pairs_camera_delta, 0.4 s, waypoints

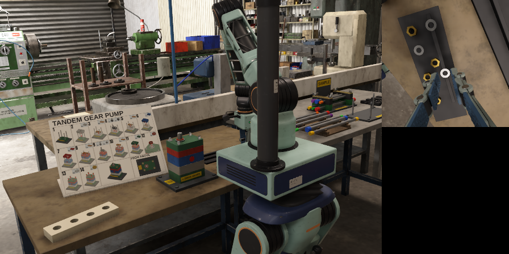R 233 115 1590, 5 96 27, -32 -24 91, 24. Base. Camera 608, -5 -96 -27

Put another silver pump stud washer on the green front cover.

position x=+1 y=+16 z=+5 rotation rx=+0.1 ry=+0.0 rz=+0.0 | base forward=+0 left=+0 turn_left=+0.0
